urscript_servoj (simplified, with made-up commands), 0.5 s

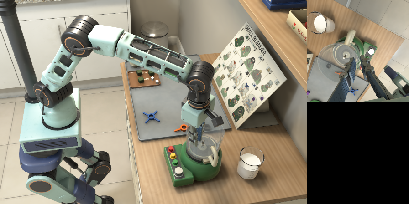R joints 46 28 18 77 -4 74 18, 501 -285 222, 7 6 -100, -73 -68 -9, 16. Torso joints 336. Base. Camera 246 -964 1080, 12 71 -70, 99 -16 0
servoj([0.7973, 0.4924, 0.3122, 1.3443, -0.0643, 1.2945, 0.3144])
rq_move(225)
set_torso([0.336])
set_base([0.000, 0.000, 0.0000])

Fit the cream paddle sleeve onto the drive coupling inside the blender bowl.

servoj([0.6931, 0.4557, 0.3359, 1.1894, -0.0580, 1.4949, 0.5692])
rq_move(198)
